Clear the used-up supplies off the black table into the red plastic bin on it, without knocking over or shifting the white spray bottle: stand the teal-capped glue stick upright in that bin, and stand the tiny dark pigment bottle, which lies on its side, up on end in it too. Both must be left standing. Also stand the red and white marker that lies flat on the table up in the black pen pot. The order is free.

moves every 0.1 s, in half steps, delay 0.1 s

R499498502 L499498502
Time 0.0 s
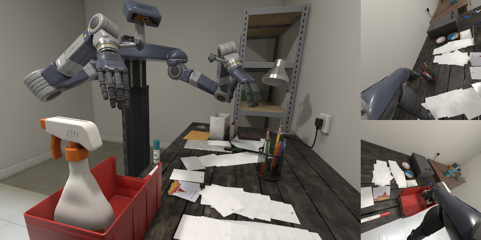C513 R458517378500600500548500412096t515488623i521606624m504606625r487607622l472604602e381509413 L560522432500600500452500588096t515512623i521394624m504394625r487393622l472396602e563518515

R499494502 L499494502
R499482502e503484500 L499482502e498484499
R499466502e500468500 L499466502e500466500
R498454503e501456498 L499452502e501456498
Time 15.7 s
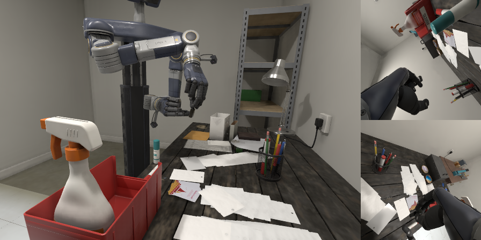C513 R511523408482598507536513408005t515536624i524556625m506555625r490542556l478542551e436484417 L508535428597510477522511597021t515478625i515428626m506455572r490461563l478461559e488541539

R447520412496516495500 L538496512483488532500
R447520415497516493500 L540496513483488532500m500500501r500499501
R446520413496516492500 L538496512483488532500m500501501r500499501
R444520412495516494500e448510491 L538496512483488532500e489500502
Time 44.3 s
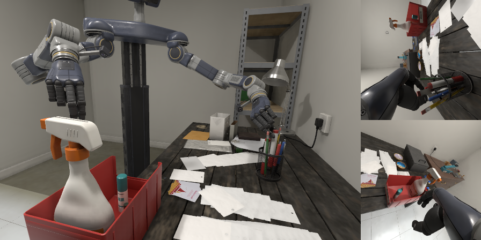C513 R434524365500600500548500412042t515519625i524575625m506575625r490541566l478539559e358496430 L581545400550569448573498569004t516467625i516441625m507455563r490457556l478458551e560501518

L499530504e490514493
L498518503e493510495
Le496504495
hold
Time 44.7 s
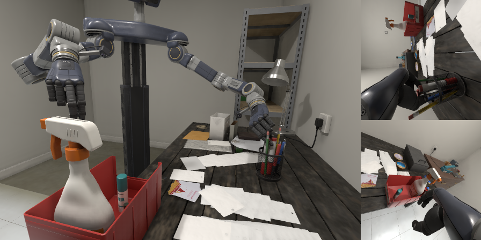C513 R434524365500600500548500412042t515519625i524575625m506575625r490541566l478539559e358496430 L580553400550569448573498569004t516467625i516441625m507455563r490457556l478458551e558504517

hold
Lt501493498i501506498
Lt500498499i500502499
L499498502501500498500t500501500i500499500
Lt500502500i500498500
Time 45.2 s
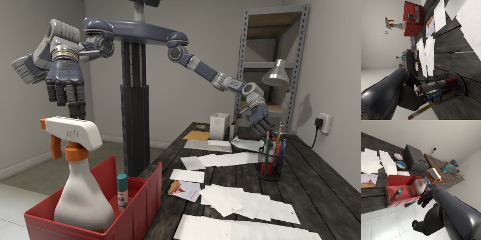C513 R434524365500600500548500412042t515519625i524575625m506575625r490541566l478539559e358496430 L580553400551569448573498569006t516468625i516440625m507455563r490457556l478458551e558504517

Lt500503500i500497500
L499494502t500504500i499496500
L499472502t500504500i499495500m500502503r500501502l501502504
L498448506m500501504r500502506l500501503
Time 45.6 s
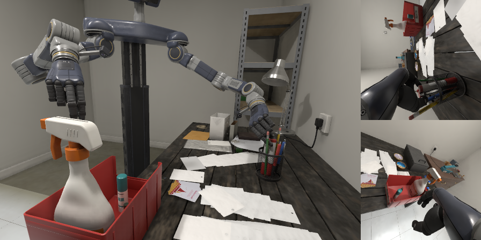C513 R434524365500600500548500412042t515519625i524575625m506575625r490541566l478539559e358496430 L580552400551569449573497569010t515471625i515437625m507455563r490457556l478458551e558503517

L492426514m500501508r500501504l500502505
L483416527l500500503e527458531
L467428550m500500503r500500502l500500503e525464552
L454444570500500503500m499500502l501500502e517476570
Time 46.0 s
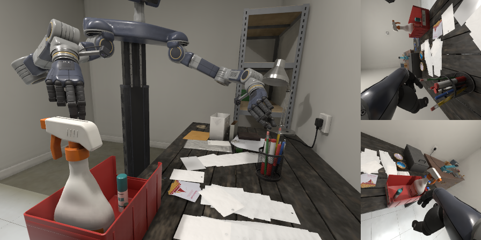C513 R434524365500600500548500412042t515519625i524575625m506575625r490541566l478539559e358496430 L578536404551569449573497569014t515474625i515433625m507457571r490459561l478460556e563496522

L450454575m499500502r500500502e508484572
L454462570r500500502l500500501e503488566
L463472557500500500500m500500502l500500502e499492550
L474480540i500501500m500499502r500500502
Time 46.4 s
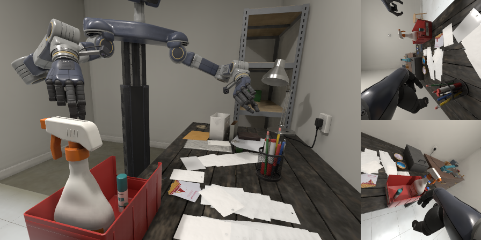C513 R434524365500600500548500412042t515519625i524575625m506575625r490541566l478539559e358496430 L568527419550569449573498569014t515474625i515432625m506457573r490459564l478460558e565492537

L486488520
L495496507r500501501
hold
Lr500501501
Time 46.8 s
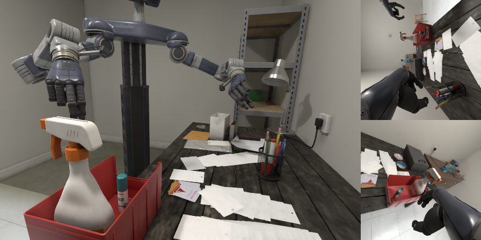C513 R434524365500600500548500412042t515519625i524575625m506575625r490541566l478539559e358496430 L565525423551569449573498569014t515474625i515433626m506456574r490459565l478460560e565492542

hold
hold
hold
hold
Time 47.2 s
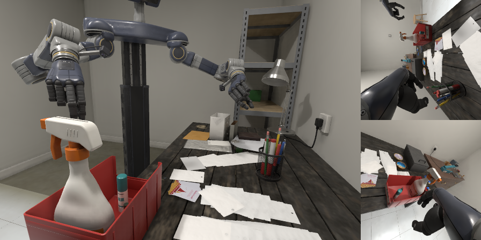C513 R434524365500600500548500412042t515519625i524575625m506575625r490541566l478539559e358496430 L565525423550569449573498569014t515474625i515433625m506456574r490460566l478460560e565492542

hold
hold
hold
hold
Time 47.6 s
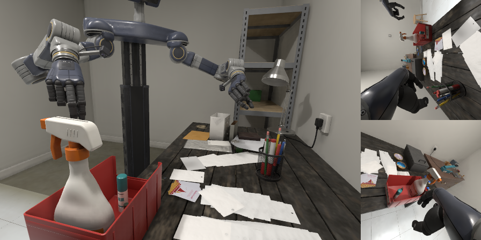C513 R434524365500600500548500412042t515519625i524575625m506575625r490541566l478539559e358496430 L565525423550569449573498569014t515474625i515433625m506456574r490460566l478460560e565492542

done
